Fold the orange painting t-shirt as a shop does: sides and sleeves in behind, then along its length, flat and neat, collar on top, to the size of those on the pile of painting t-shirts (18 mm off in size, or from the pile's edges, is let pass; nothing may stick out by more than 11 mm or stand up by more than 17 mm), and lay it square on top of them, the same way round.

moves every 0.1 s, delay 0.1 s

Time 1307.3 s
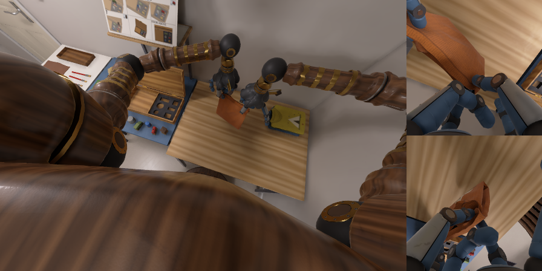C569 R560662352492599506436499423004t500490678i640500661m500514679r526500613e653572294 L533662374506600494435499424002t500507677i474500614m500485680r420500679e426606364 E518569

R507497504500509500500 L514497512501508500500
R506498503500509499500 L515498511500508500500
R506498503501509499500 L514498511500509500500
R506498504501508500500 L514498510501509499500e517490506
R506498504500508500500 L514498510501508499500
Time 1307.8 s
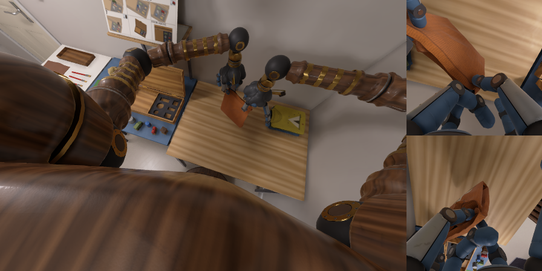C569 R564661354493600507424500435004t500490678i640500661m500514679r526500613e654572292 L541661381504600493424499436002t500507677i474500614m499485680r420500679e435602367 E518569

R505498503500508500500 L514498510500507500500
R505499503500508500500 L514498509500508500500
R506499504500508500500e500499500 L514498508501508499500
R506498504500508500500 L513498508501507499500
R505498503500507499500 L513498508500507500500
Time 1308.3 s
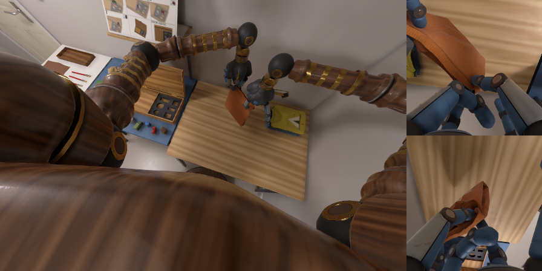C569 R567661357494599508415499448004t500490678i640500661m501514679r526500613e654573291 L549661387504600492414499448002t500507677i474500614m499485680r420500679e444597369 E518569

R505499502500507499500 L513499507500507500500
R505499503500507500500 L513499506501507499500
R505499503500507500500 L513498506501507499500
R504498502500506500500 L512498506501506500500
R504498502501506500500 L511499505500506500500
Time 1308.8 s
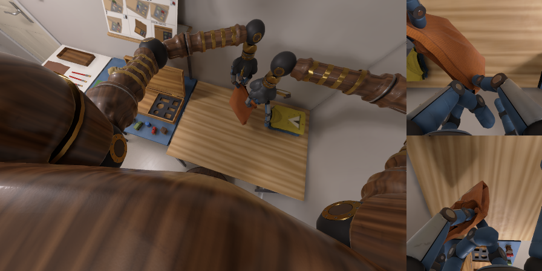C569 R571661359496600509408499460004t500490678i640500661m501514679r526500613e655573290 L557661391503600492408500461002t500507677i474500614m499485680r420500679e453595370 E518569

R504499502501506500500 L510499504500506500500
R503499502500505500500 L510499504501505500500
R502499502500505499500 L509499503501505499500
R502499502500505499500 L508499503500505499500
R502499501500504500500 L506499503500504500500
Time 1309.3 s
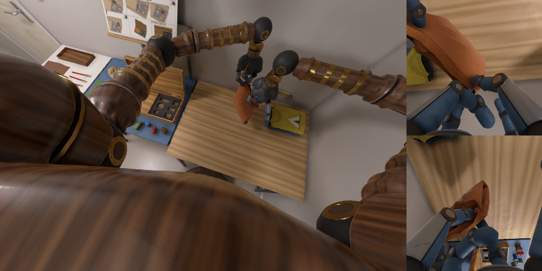C569 R573661361497599509405500470004t500490678i640500661m501514679r526500613e655574289 L563661394502600492404499471002t500507677i474500614m499485680r420500679e461592370 E518569

R502499501500503500500 L505499502500503500500e512495500
R502499501500503500500 L505498501501503500500e510495500
R501498501500503500500 L505498502501503500500e509496499
R500499500 L503499501
R500499500500502500500 L502499500500502499500
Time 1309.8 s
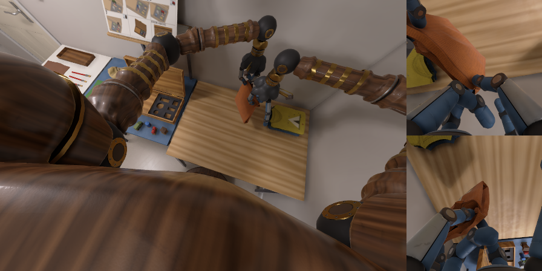C569 R575660362497600509403499476004t500490678i640500661m501514679r526500613e655574288 L567660396501600492403499477002t500507677i474500614m499485680r420500679e466590370 E518569

hold
R499499499 L499499499500500500500
hold
hold
hold
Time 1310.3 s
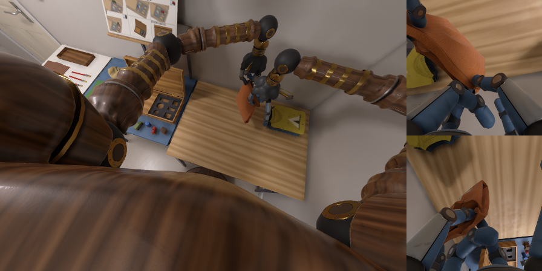C569 R576660362497600509402499478004t500490678i640500661m501514679r526500613e656574288 L568660396501600492402499479002t500507677i474500614m499485680r420500679e467590370 E518569

hold
L498499500
R498499499
hold
L498499499
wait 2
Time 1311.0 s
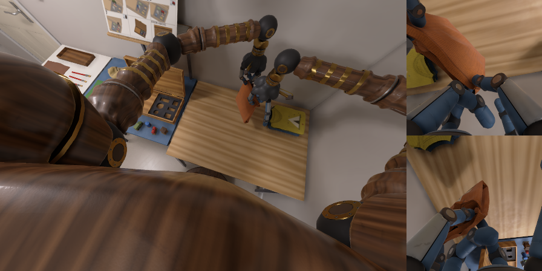C569 R575660362497600509402499478004t500490678i640500661m501514679r526500613e656574288 L567660396501600492402499479002t500507677i474500614m499485680r420500679e467590370 E518569

R498499500
L497499499
R497499500 L496499500 B500500499
R496499500500499499500 L495499501 B500500497
R495499501 L495499501500499500500 B500500496
R494499502500499500500e496497507 L494499501 B500500495
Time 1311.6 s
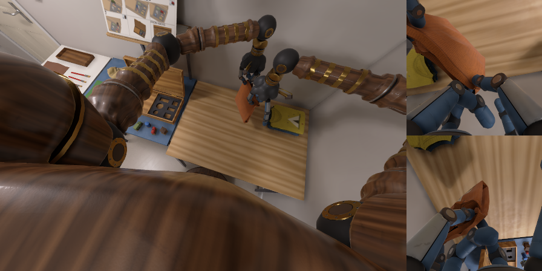C569 R575660362498600509403500477004t500490678i640500661m501514679r526500613e655574289 L566660397501600492402499478002t500507677i474500614m499485680r420500679e466590370 E518569

R493499502e495500507 L492499501500499500500 B500500495
R493499502500499500500e496500506 L490498502500499500500 B500500494
R491499503500498500500e495502507 L489499503500498500500 B500500492
R490499503e494503508 L489499502 B500500491
R490499503501498500500e493501509 L488499503500498500500 B500500491
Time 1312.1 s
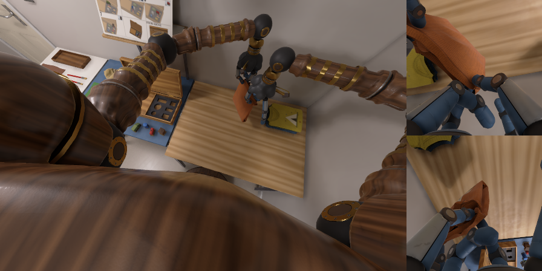C569 R571660364497600509403499475004t500490678i640500661m501514679r526500613e653573293 L562660398501600491403499476002t500507677i474500614m499485680r420500679e462590370 E518569

R490499504501498500500e492501510 L486499504500498500500 B500500490
R488499505500498500500 L485499504500498500500 B500500488
R487499505500498500500 L484498504500498500500 B500500487
R486499505500497500500 L484499504500497500500 B500500487
R485499505500497500500 L482499504500497500500 B500500486
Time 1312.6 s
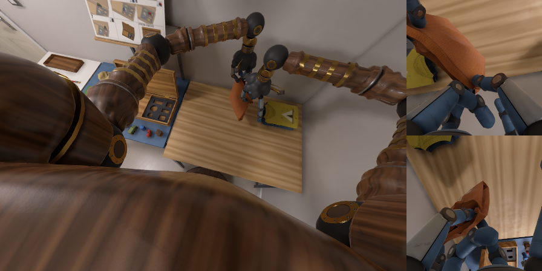C569 R565660367497600509404500471004t500490678i640500661m501514679r526500613e649574298 L555660401502600492404499472002t500507677i474500614m499485680r420500679e455591371 E518569

R485499505500497500500 L481499504500497500500e487499501 B500500485
R485499506501497500500 L480499504500497500500 B500500484
R483499506501497500500 L480499505500497500500 B500500483
R482499505500497500500 L479499505500497500500 B500500483
R482499505500496500500 L478499504500497500500 B500500482
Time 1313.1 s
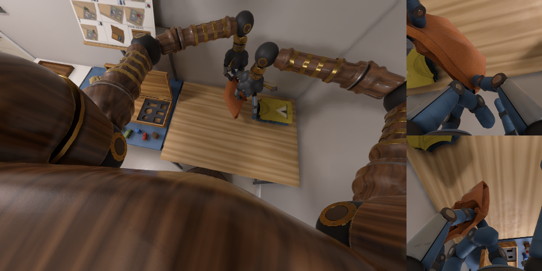C569 R557660371496599509406500465004t500490678i640500661m501514679r526500613e643575304 L545660404503600492406500466002t500507677i474500614m499485680r420500679e445592371 E518569

R481499506500496500500e485498515 L476499504500496500500 B500500481
R480499506500497500500 L476499504500496500500 B500500480
R480499506501497500500 L475499504499496500500e483500498 B500500480
R479499505501496500500 L475499503499496501500 B500500480
R478499505500495500500 L474499503500496501500 B500500479
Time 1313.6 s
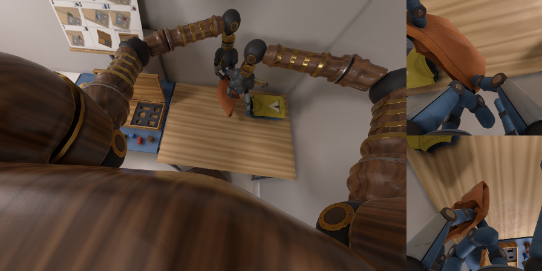C569 R546660374496600509409500459004t500490678i640500661m501514679r526500613e636574312 L532660407503600491409500459002t500507677i474500614m499485680r420500679e434594369 E518569

R478499505500496500500 L473500502500496500500 B500500478
R478499505500496500500 L472499503500496500500 B500500478
R477499504500496500500 L472498502500496500500e480500496 B500500477
R477499504501496500500 L472499502500495501500e479499495 B500500477
R477499504501495501500 L472499501500495501500e480501494 B500500477
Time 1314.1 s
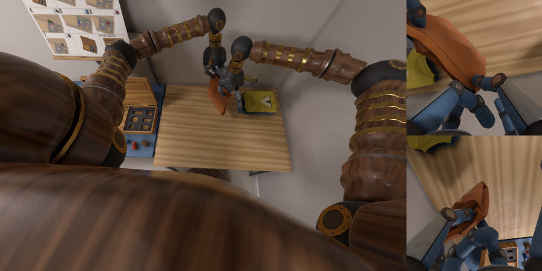C569 R534660378495600508413500452004t500490678i640500661m501514679r526500613e626575319 L517660408504600492412500452002t500507677i474500614m499485680r420500679e421595366 E518569

R476499503500495501500 L471499500500496500500e480503493 B500500476
R476499502500495500500 L471499500500496500500e479502492 B500500476
R476499503501496500500 L471499500500495500500 B500500476
R475499502501496500500 L471498499500495500500 B500500475
R475499501500495500500e478501511 L470499498499495501500 B500500475
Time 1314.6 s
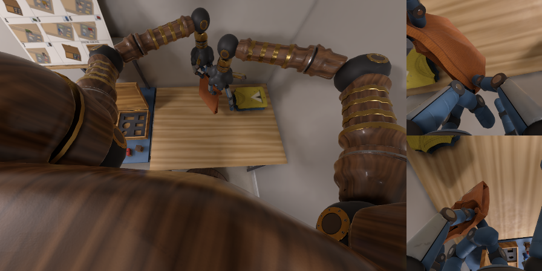C569 R520660380494600508417500444004t500490678i640500661m501514679r526500613e615576325 L501660409505600493417500444002t500507677i474500614m499485680r420500679e407596361 E518569

R476499501500495501500e478498511 L471499498499496501500 B500500475
R476499501500495501500 L471499497500496500500 B500500475
R475499500501495500500 L471499496500495500500 B500500475
R474499500501496500500 L470499496500495501500e480501488 B500500476
R475499499500496500500 L470499496500495501500e480499488 B500500476
